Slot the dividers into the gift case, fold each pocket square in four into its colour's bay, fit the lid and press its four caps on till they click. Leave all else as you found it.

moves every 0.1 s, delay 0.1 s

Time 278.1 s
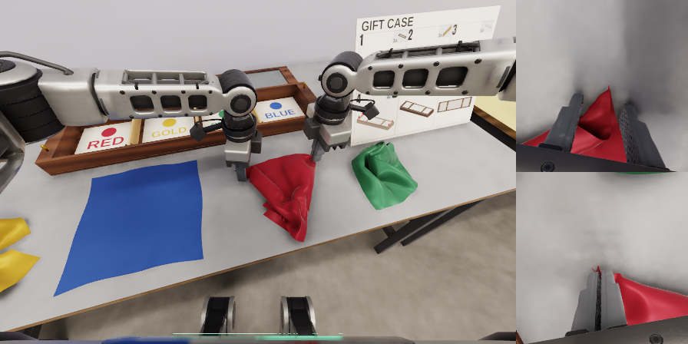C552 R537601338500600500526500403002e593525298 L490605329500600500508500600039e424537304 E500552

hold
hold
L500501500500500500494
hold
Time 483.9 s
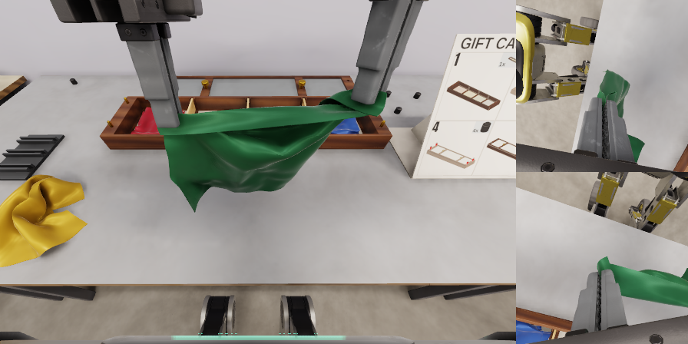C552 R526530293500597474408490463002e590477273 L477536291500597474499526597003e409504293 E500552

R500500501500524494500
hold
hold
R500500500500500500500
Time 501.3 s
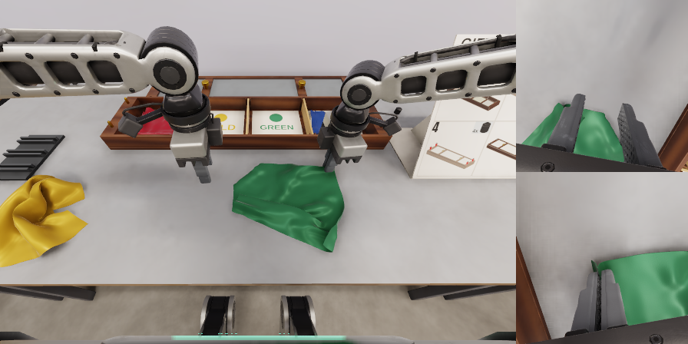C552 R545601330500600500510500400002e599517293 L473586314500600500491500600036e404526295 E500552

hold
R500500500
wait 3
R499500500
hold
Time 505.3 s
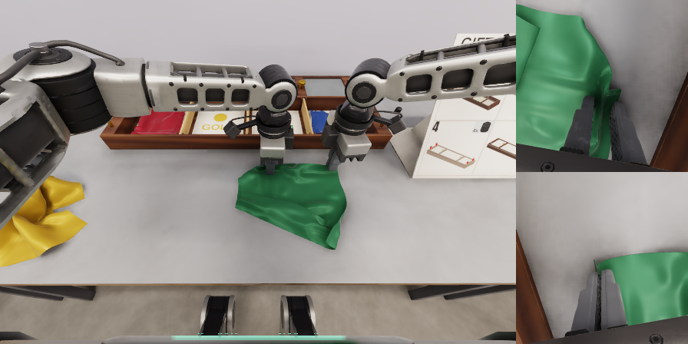C552 R545601330500600500509500400002e600517292 L507604331500600501503499600018e440536307 E500552

hold
hold
L499503500500500500496
hold
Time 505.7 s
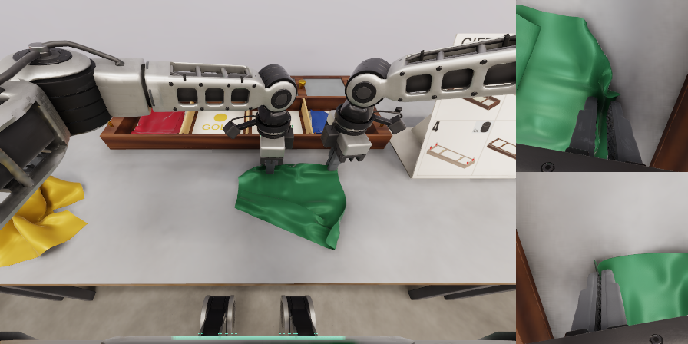C552 R545601330500600500509500400002e600517292 L507604331500600500503500600006e440537307 E500552

hold
L499503499500499501495
hold
hold
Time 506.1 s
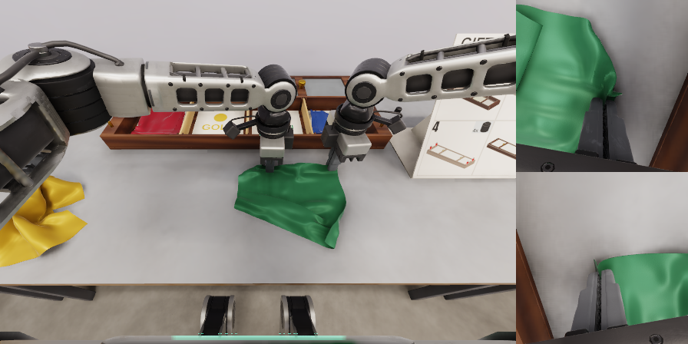C552 R545601330500600500509500400002e600517292 L507604331500600501503499600002e440536307 E500552

L499502500499500500500
L500501500
L500500499
L499499499
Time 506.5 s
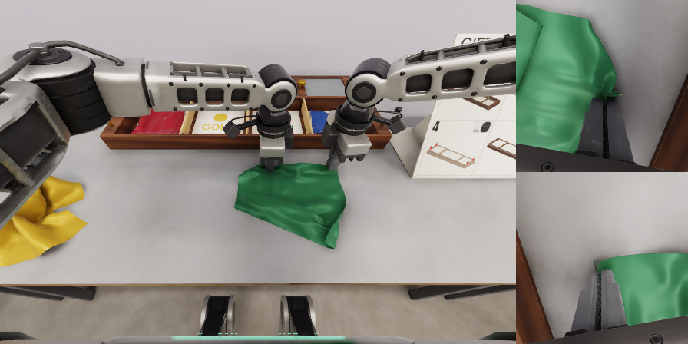C552 R545601330500600500509500400002e600517292 L507604331500600500503500600002e440537307 E500552

L499499500
hold
hold
R498494498499506500500 L500490497499499500500e498491500
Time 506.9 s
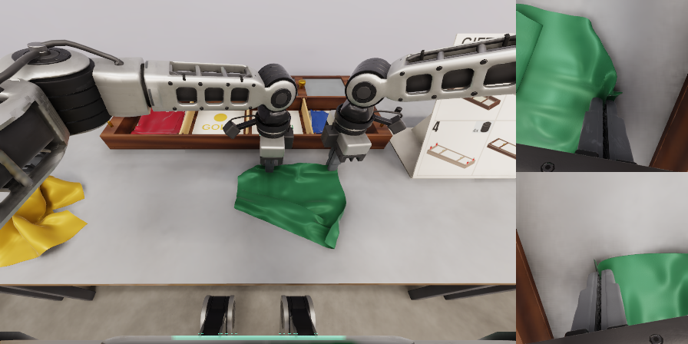C552 R545601330500600500509500400002e600517292 L507603330500600500503500600002e440536307 E500552

R496488495498511500500 L499480493498498500500
R496484493498507500500 L498477492498498500500
R496482492498501500500 L497480491497499500500
R496480491497499500500 L496480490497499500500
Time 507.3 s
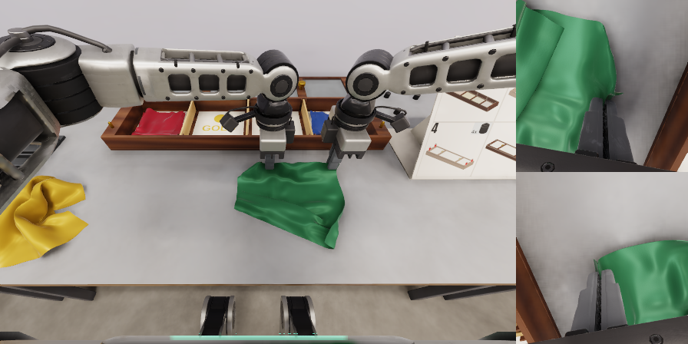C552 R544595327500600497500497400002e600514291 L506595327500600497500503600002e438532307 E500552

R495479490497500500500 L495479489497499500500
R494477487496500500500 L494477487497500500500
R493475485496500500500e499487495 L493475485496500500500
R492474483496500500500e499486495 L492474483496500501500e491486497
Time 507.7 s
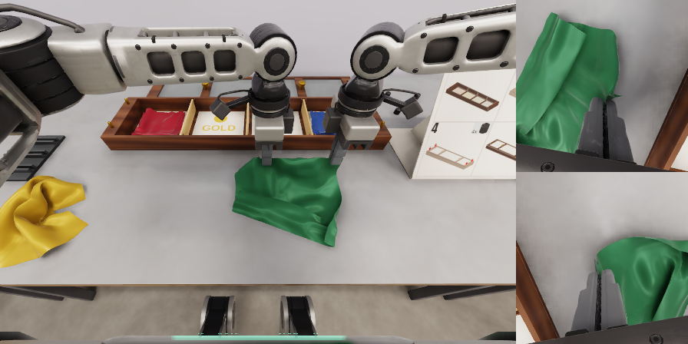C552 R541584322500600492500492400002e600509290 L504585321501600492500508600002e434528306 E500552

R492473481496500500500e499487495 L491473481496500501500e490484497
R491472481496500500500e499487495 L491472481495500500500e489486497
R490473481495500500500e498488496 L491472481495500500500
R490473481495500500500e498488496 L491472480495500500500
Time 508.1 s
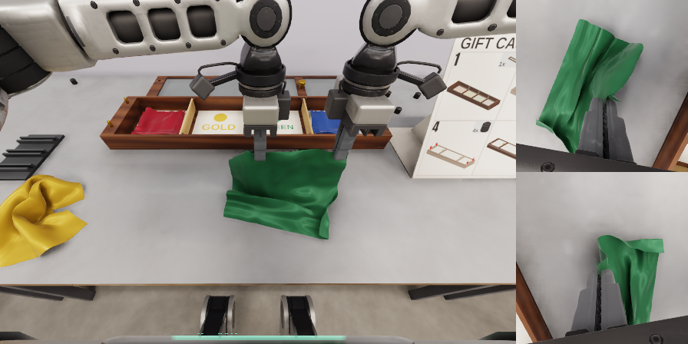C552 R537572313500599486500486401002e599503287 L500572313500599486500514599002e429521305 E500552

R491472480495500500500e497488496 L491472480496500500500
R491472480495500500500e497488496 L491473480496500500500
R491473480496500500500e496488496 L491473480495500500500
R491475480496500500500e496488496 L491474480495500500500
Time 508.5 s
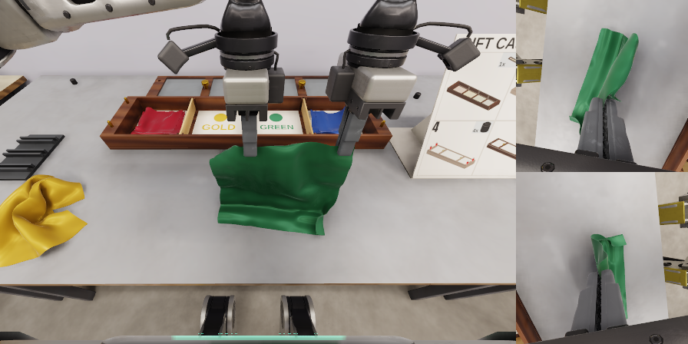C552 R533559304500598480500480402002e598498285 L496560304501598480500520598002e425516303 E500552

R491477480496500500500 L491476480496500501500
R492479480495500500500 L492479480496500501500
R492481479495500500500 L493481480495500500500
R493483479496500500500 L492483479496500500500
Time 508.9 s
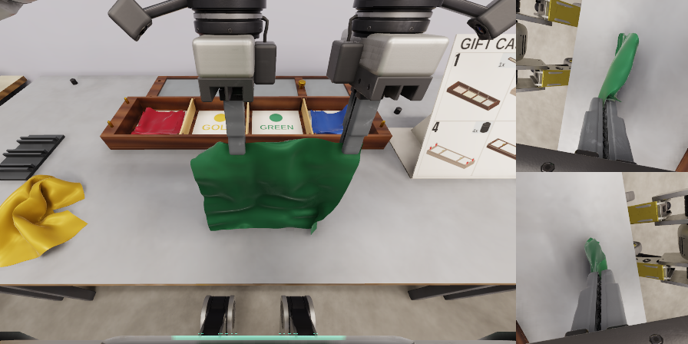C552 R529550295500596473500473404002e597494284 L492550295500596474499526596002e422512301 E500552

R493485479496500500500 L493485479496500500500
R493486478496500500500e497491495 L494486478496500500500
R493486479496500500500e496490495 L493486479496500500500
R493486479496500500500 L493486479496500500500
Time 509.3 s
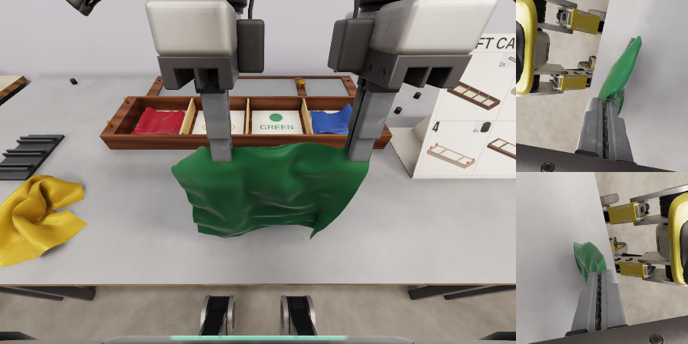C552 R526543286500595468500468405002e595490282 L489543286500595469499531595002e419509300 E500552

R493486479496500500500 L493486479496500500500
R493486479496500500500 L493486479496500500500
R494487480496500500500 L494487480496500500500
R496492487 L497492487
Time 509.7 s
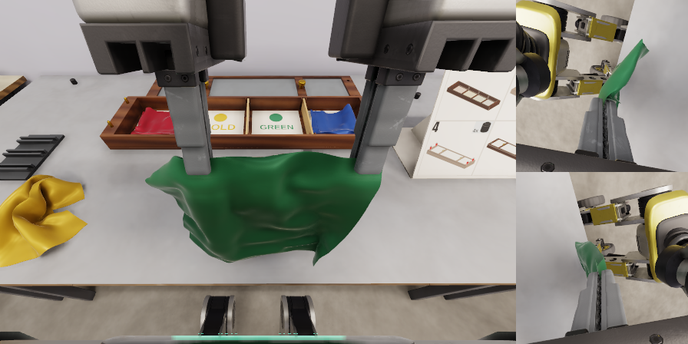C552 R524537277501593463500463407002e594487281 L486537276501593464499536593002e417507298 E500552

R499498496 L499498496
hold
hold
hold
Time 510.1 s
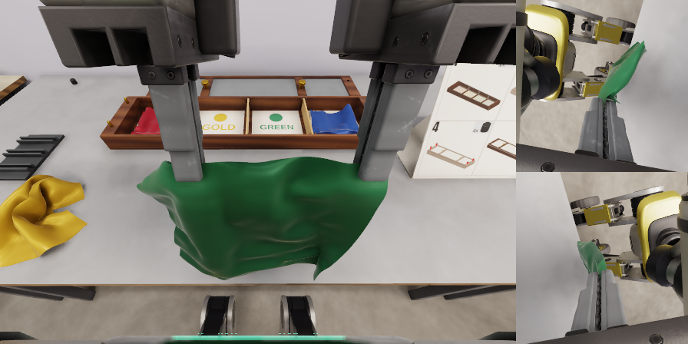C552 R523537275501593462500462407002e594487281 L486537275500593463499537593002e416507298 E500552

hold
hold
L501500500
hold
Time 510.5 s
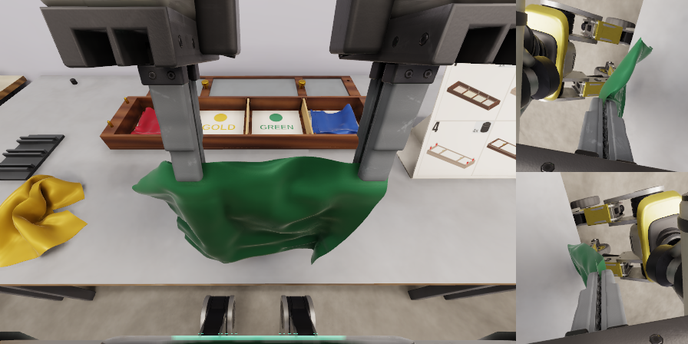C552 R523537275501593463500463407002e594487281 L486537275500593463499537593002e417507298 E500552

hold
hold
hold
hold
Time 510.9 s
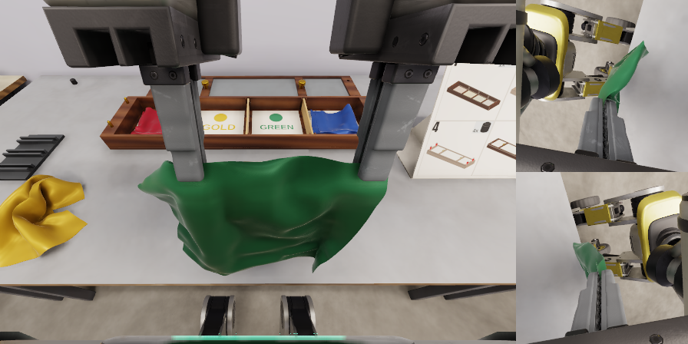C552 R523537276501593463500463407002e594487281 L486537275500593463499537593002e417507298 E500552

hold
hold
hold
hold
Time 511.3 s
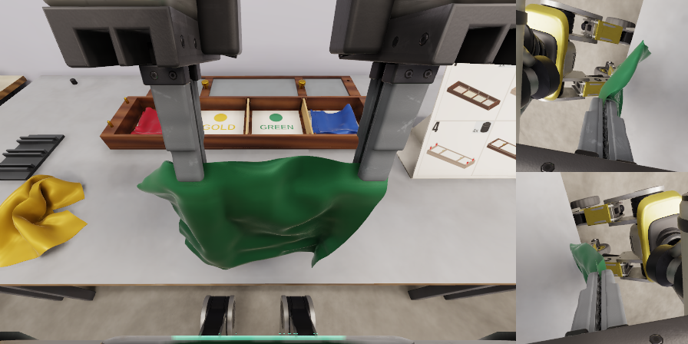C552 R523537276501593463500463407002e594487281 L486537275500593463499537593002e417507298 E500552

hold
hold
hold
hold
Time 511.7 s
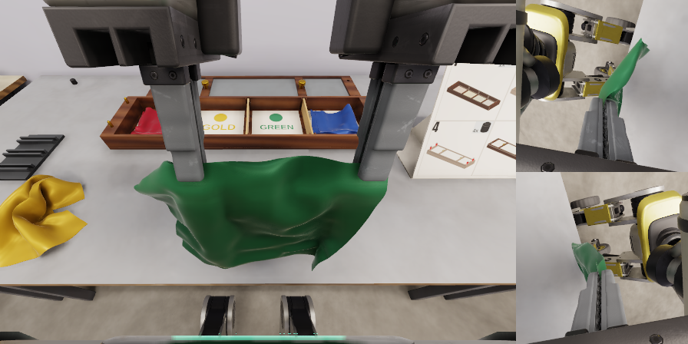C552 R523537276501593463500463407002e594487281 L486537275500593463499537593002e417507298 E500552

hold
hold
hold
hold
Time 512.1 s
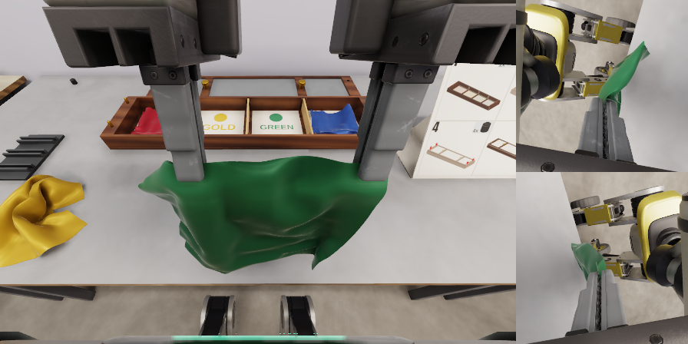C552 R523537276501593463500463407002e594487281 L486537275500593463499537593002e417507298 E500552

hold
hold
hold
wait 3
R500505499 L500505500
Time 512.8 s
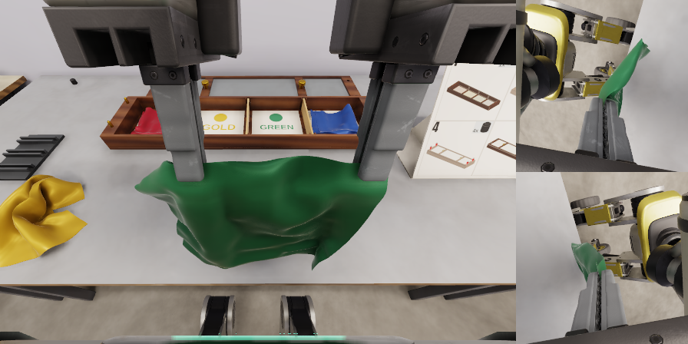C552 R523537276501593463500463407002e594487281 L486537275500593463499537593002e417507298 E500552

R500511498500499501500e501501500 L499510499e497503500
R500513498 L499513498e497504500
R500513500 L500513499e498506501
R500516508 L500516508e499509502
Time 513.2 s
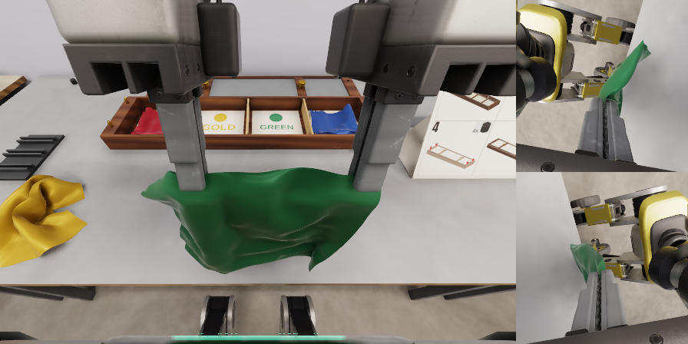C552 R523541275500593463501463407002e594488281 L486541275500593463499537593002e416509298 E500552

R501520516 L501520517e499512503
R501522520 L501522521
R501521520 L501521520500500500500
R501520520 L501520519
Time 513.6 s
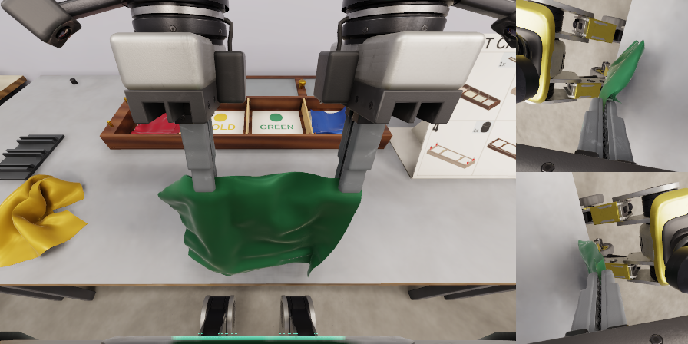C552 R524550282500593462501462407002e593493286 L486550282500593462499538593002e415515300 E500552

R501520520 L501520520
R501519520501501500500 L501519520
R501519519e496507507 L501519519501500500500
R501519519 L501519519
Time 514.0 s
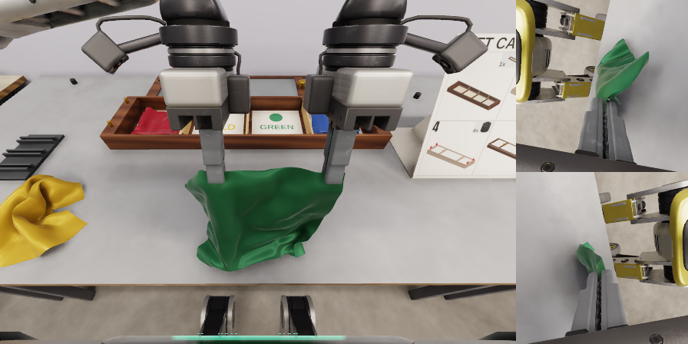C552 R524558290500593463501463407002e592497290 L486558290500593462499538593002e416520301 E500552

R501519519 L501519519
R501519519501500500500 L501519519501500500500
R501519519 L501519519
R500519520 L501519520
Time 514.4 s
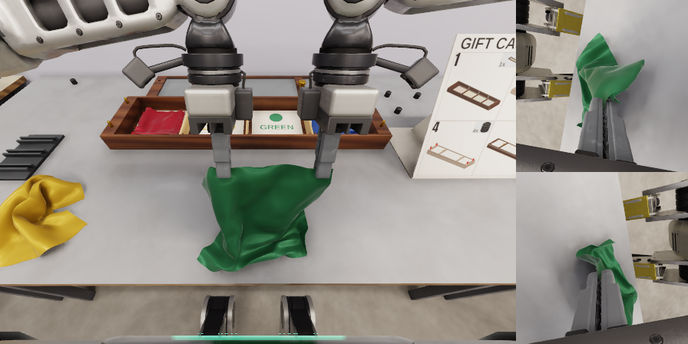C552 R524567299500593463500463407002e590502293 L487567299500593463500537593002e417525302 E500552

R501519520501500500500 L501520520501500500500
R501519519e493507507 L500519519e504505501
R501519519 L501519519
R501519519501500500500 L501519519
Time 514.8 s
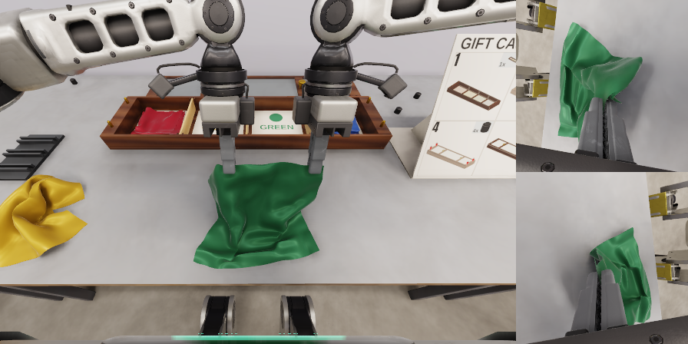C552 R525576308500593464501464407002e587507297 L487576308500593464500536593002e420529303 E500552

R501519519 L501519519501500500500
R500519519 L501519519
R501519520501500500500 L501519519
R501519519 L501519519501500500500
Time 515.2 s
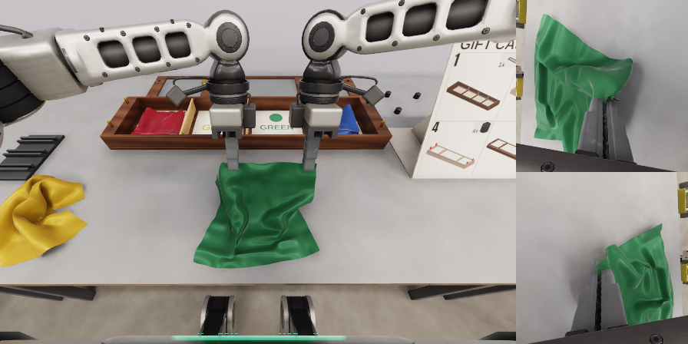C552 R525584316500593464501464407002e583513300 L488584316500594465500535594002e423533304 E500552

R501518519501500500500 L501519519
R501518518e490507505 L501517518501500500500
R501517517502500500500e490507505 L500516518502500500500
R500515516503500500500 L501515516503500500500
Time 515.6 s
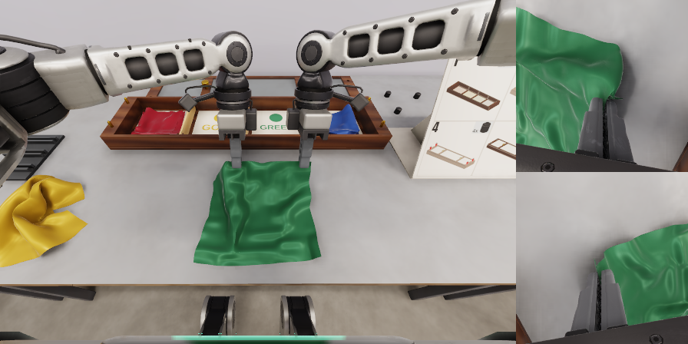C552 R525592324500594465501465406002e579517303 L488592324500594466500534594002e427536305 E500552

R501514515503500500500 L501514515503500500500
R501513514503500500500 L501513514503500500500
R500512513504500500500 L500512513504500500500
R500511513504500500500 L501512512504500500500
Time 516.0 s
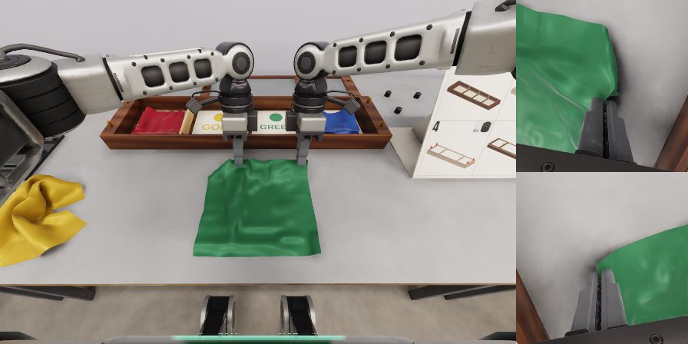C552 R526598331500595470501470405002e577520304 L488598331500595470500530595002e430538305 E500552

R501510511504500500528 L501511511504500500528
R501506507 L500506507
hold
hold
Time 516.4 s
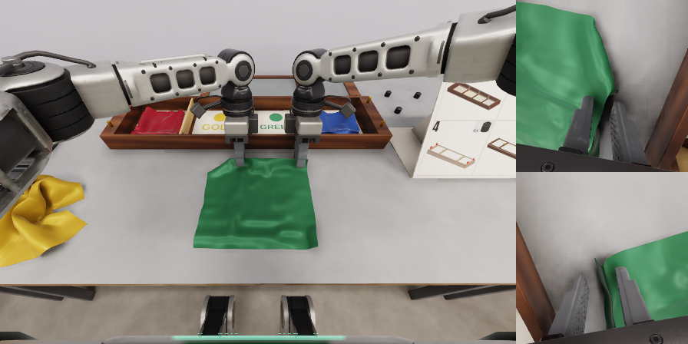C552 R526602335500597474501474403030e576522305 L488602335500596474500526596030e431540306 E500552

L500500500
R500500500
R500499500 L500499500e499495500
R500491499503500500500 L500491499503500500500
R500483497505500500500 L499483497505500500500
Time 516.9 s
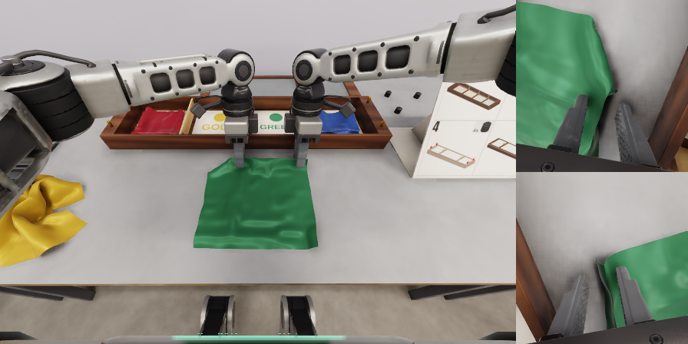C552 R526601335500597474501474403030e577521304 L488601335500597474499526597030e431537306 E500552

R501480495506500500500e510482494 L497479495506500500500
R502481493505500500500e510481493 L494480493505500500500
R503482490505500500500e513482491 L491482490505500500500
R504483487506500500503e514483490 L487484487505500500503
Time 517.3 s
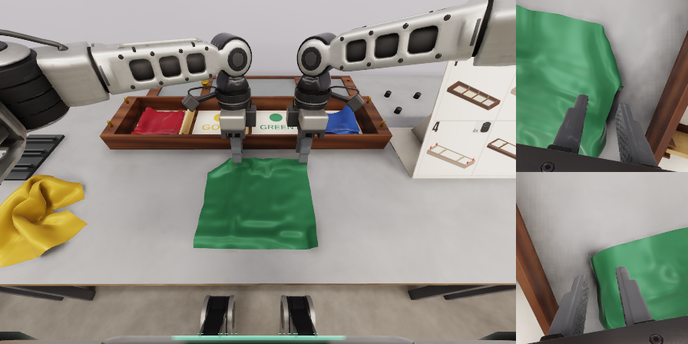C552 R526593332500599483501483401030e582513301 L486593332500599483500517599030e423532304 E500552

R504484484506500500500 L484484484506500500500
R505485482505500500500 L482485482506500500500
R505486481505500500500 L482486481505500500500
R505486480505500500503 L481486481505500500503
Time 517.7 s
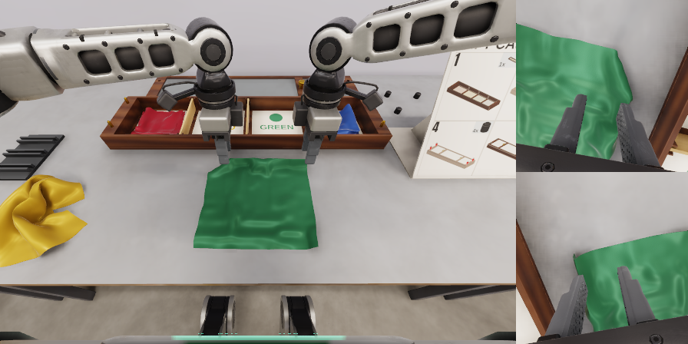C552 R528586325500600492501492400033e589506296 L479586325500600492499508600033e412528300 E500552

R506486480505500500500 L480486481505500500500
R506487482505500500500 L481487482504500500500
R503492489503500500500 L489492489502500500500
L497497496
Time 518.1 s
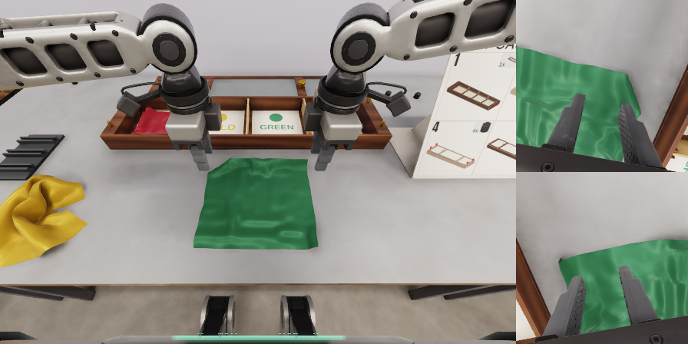C552 R531580317500600500501500400036e595502291 L471580317500600500499500600036e402526294 E500552

hold
hold
R498506488e499497499 L501506489
R496512477e499497499 L501513478
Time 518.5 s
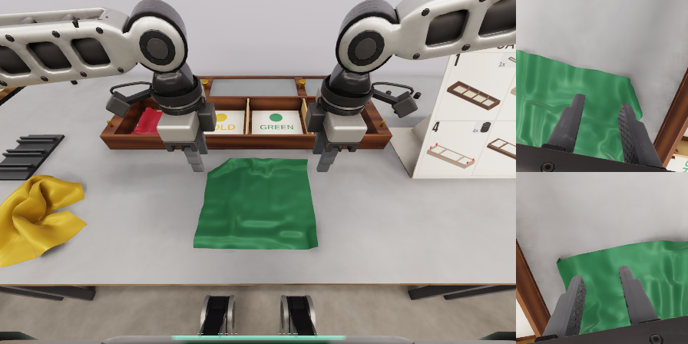C552 R531580316500600500501500400036e594502290 L471580316500600500499500600036e402526294 E500552

R496514473 L500515473
R496514473500501500500 L501514473
R495514473 L501514474500501500500
R495514473 L501514474e499503499
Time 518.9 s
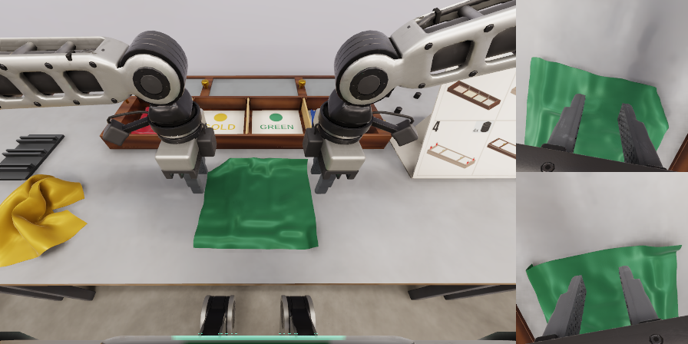C552 R529586304500600500500500400036e593502291 L472586304500600500500500600036e400529293 E500552

R495514473 L501514474
R496514474 L501514474
R496514474e489501507 L501514474
R496513475 L501513476
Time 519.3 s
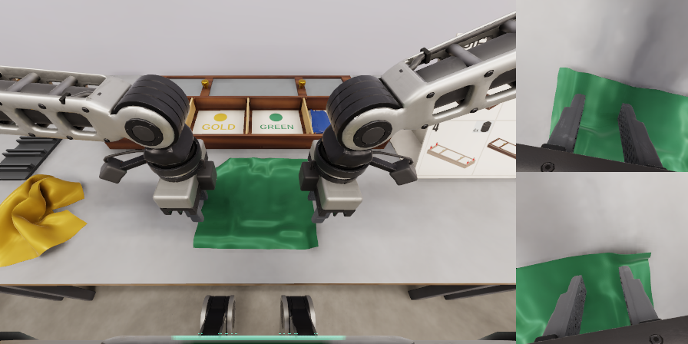C552 R527592292500600500500500400036e590503294 L472592293500600500500500600036e400531293 E500552

R497507484 L501508485
hold
R500500500 L500500499
hold
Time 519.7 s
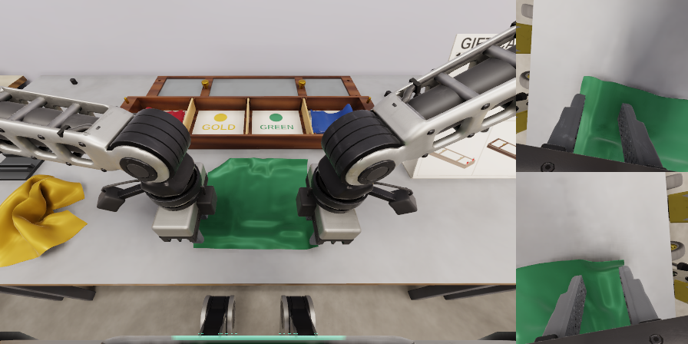C552 R526595287500600500500500400036e588504295 L472595287500600500500500600036e401533293 E500552

R500501500
R500506500 L500505500
R500512500 L500511500
R499514501 L500514500500501501500
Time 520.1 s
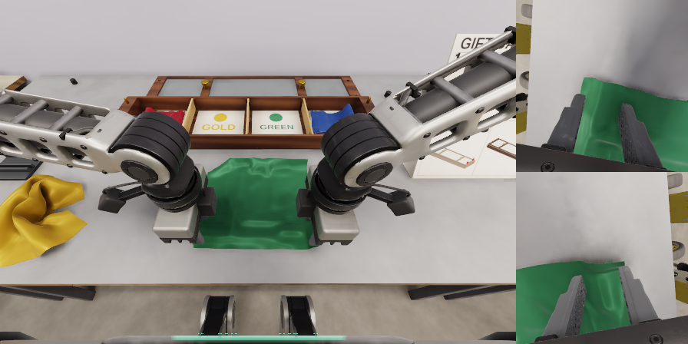C552 R526598287500600500500500400036e587505296 L472598287500600500500500600036e401534293 E500552

R499514501500501500500 L500513500
R500511500 L500510500
R500508500500500500500 L499508500
R500507500 L500507500
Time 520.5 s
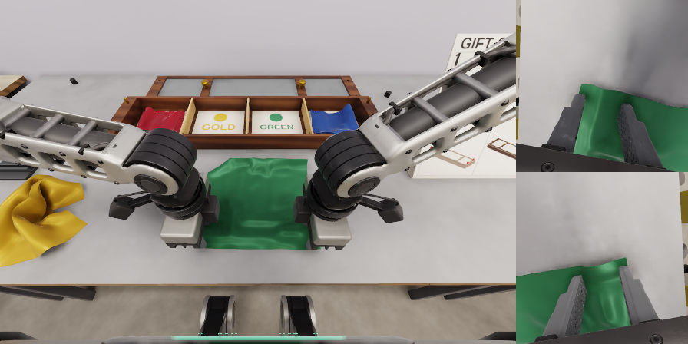C552 R526603287500600500499500400036e586509298 L472603287499600500501500600036e401537293 E500552

R500506500 L500506500
L500504500
R500503500
hold
R500503500500500500493 L500502500500500500493
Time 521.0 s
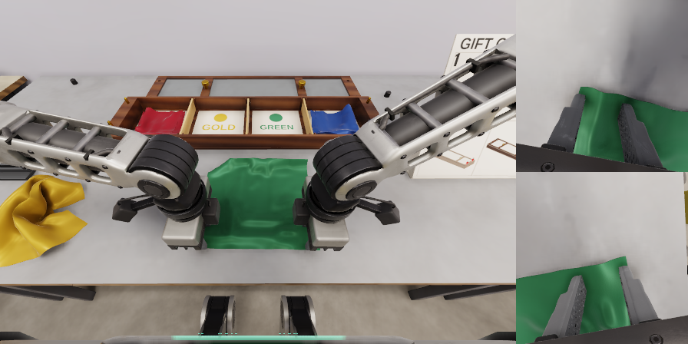C552 R526604287500600500499500400036e585510299 L472604287500600500501500600036e401538293 E500552

hold
hold
hold
R500503500500500500494 L500502500500500500494
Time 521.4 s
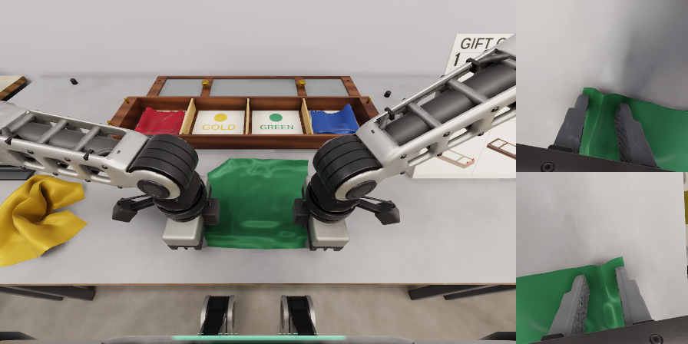C552 R526604287500600500499500400029e585510299 L472604287500600500501500600029e401538293 E500552

hold
hold
hold
R500503500500500500494 L500502500500499500494
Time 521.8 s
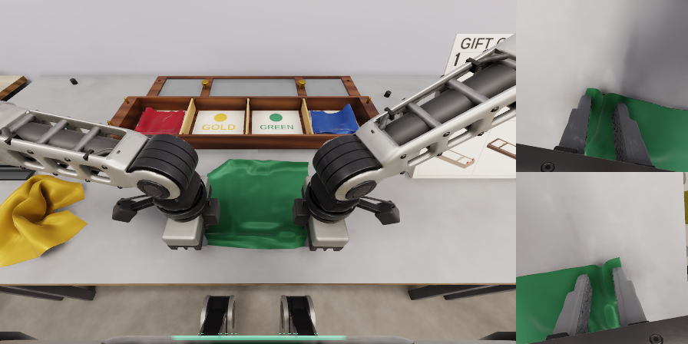C552 R526604287500600500499500400024e585510299 L472604287500600500501500600023e401538293 E500552

hold
hold
hold
R501503500500500500493 L500502501500500500494
